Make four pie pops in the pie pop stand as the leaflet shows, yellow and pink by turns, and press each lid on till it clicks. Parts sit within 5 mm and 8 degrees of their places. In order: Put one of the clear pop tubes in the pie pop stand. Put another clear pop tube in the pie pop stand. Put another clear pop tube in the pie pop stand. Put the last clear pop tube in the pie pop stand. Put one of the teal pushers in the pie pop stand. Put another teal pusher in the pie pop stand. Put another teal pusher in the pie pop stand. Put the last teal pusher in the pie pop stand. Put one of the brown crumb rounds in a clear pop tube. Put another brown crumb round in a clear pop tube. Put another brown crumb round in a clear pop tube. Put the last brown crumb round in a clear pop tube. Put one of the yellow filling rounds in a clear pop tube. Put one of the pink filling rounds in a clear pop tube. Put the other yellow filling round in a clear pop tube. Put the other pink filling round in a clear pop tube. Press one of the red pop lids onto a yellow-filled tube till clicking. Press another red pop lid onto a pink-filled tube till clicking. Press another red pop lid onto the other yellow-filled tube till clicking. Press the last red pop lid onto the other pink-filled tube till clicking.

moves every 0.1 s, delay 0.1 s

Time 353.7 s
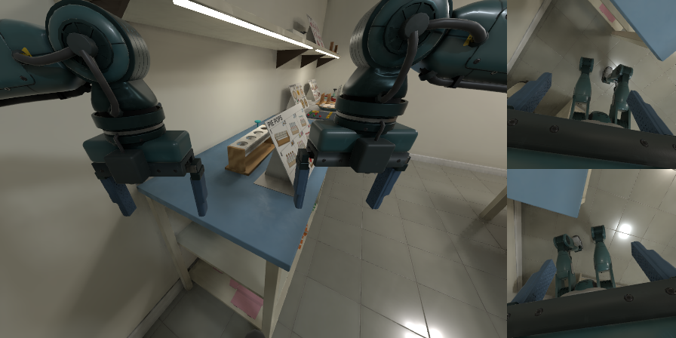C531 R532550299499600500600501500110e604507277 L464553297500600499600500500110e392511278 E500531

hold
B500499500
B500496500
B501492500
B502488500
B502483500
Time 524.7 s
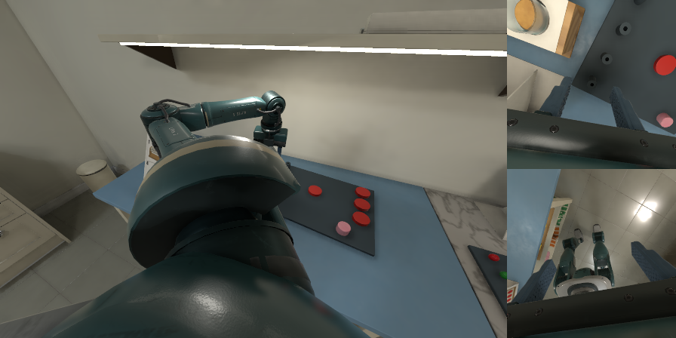C538 R579546213500600501526501403110e577504138 L520599376503600507597499474057e447545347 E575539

L544516468499511500500
L543518467499510500500
L543518468499510500500
L543519468499510500500
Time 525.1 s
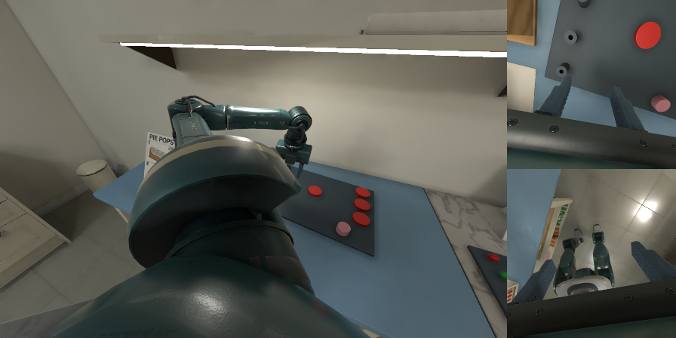C538 R579546213500600501526501403110e577504138 L538606363503600506592499460057e461544354 E575539

L543519468499510500500
L543520468499510500500
L542520469499510500500
L542521468499510500500
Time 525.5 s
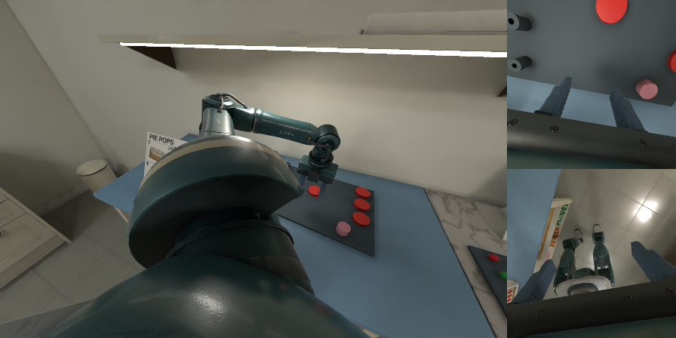C538 R579546213500600501526501403110e577504138 L556614349503600505585500447057e481544359 E575539

L542521468499510500500e552503502
L542521469500510500500e553502498
L540519471500510500500
L536518473500509500500
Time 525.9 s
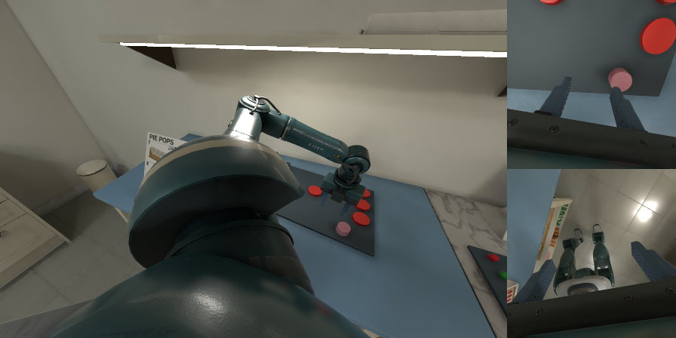C538 R579546213500600501526501403110e577504138 L573623337503600504577500436057e503546358 E575539

L526514479499507499500
L516509487500504499500
L508504495
hold
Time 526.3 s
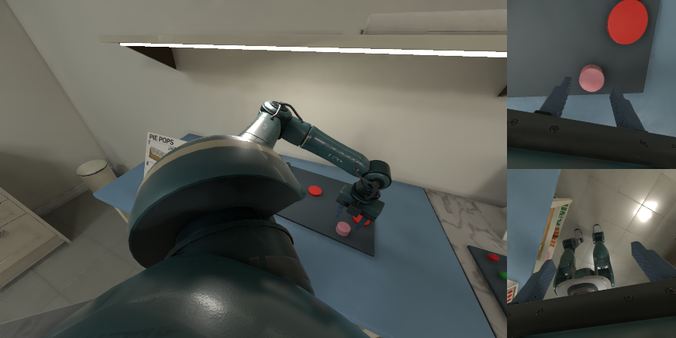C538 R579546213500600501526501403110e577504138 L581627330504600504572500431057e513548356 E575539

L500500500
hold
L499500500500500500497
L499506500500500500496
L498513500500500500497
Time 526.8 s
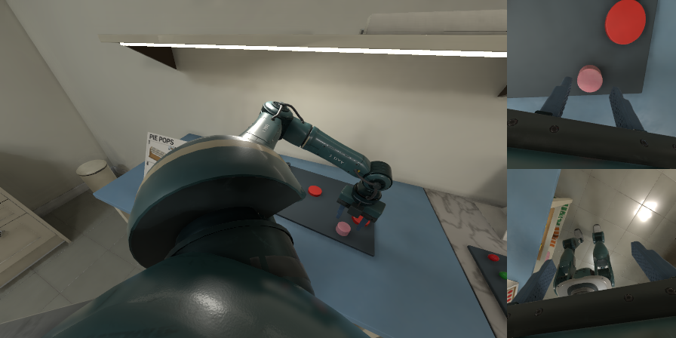C538 R579546213500600501526501403110e577504138 L581627330504600504572500431053e513548356 E575539

L498521500
L499523500499500500497
L499517500
L500508500500500500497
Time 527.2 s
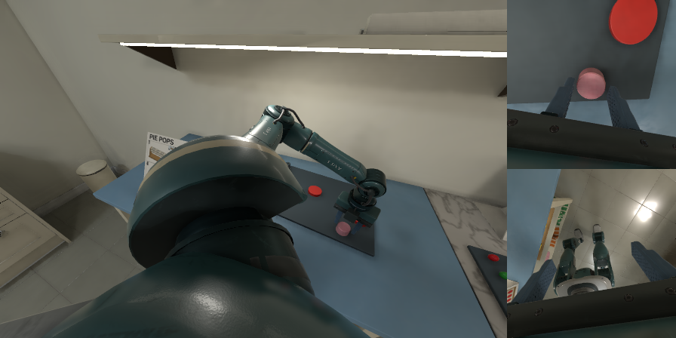C538 R579546213500600501526501403110e577504138 L580636330504600503572499431048e514551355 E575539

L500503500
L500501500500500500497
hold
L500500500500500500497
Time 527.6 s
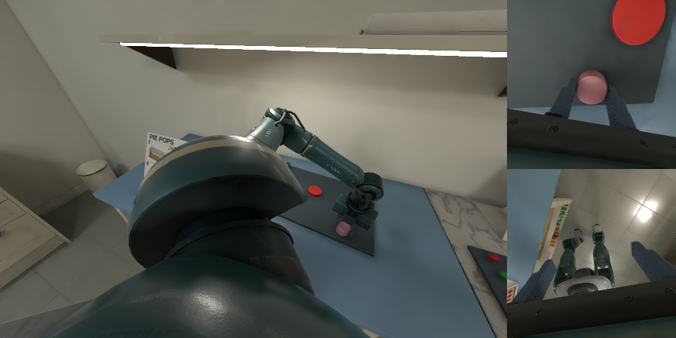C538 R579546213500600501526501403110e577504138 L580637330504600503572500431042e514551355 E575539

hold
hold
hold
L500500500500500500497
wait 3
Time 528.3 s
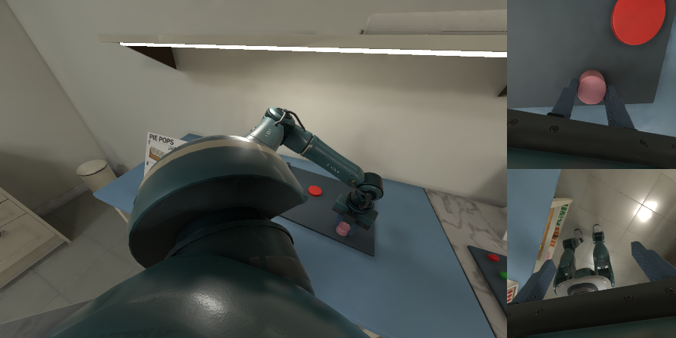C538 R579546213500600501526501403110e577504138 L580637330504600503572500431038e514551355 E575539

L500498500
L500495501500500500497
L498487502500500500496
L494479506500500500508
L482474516500498500500
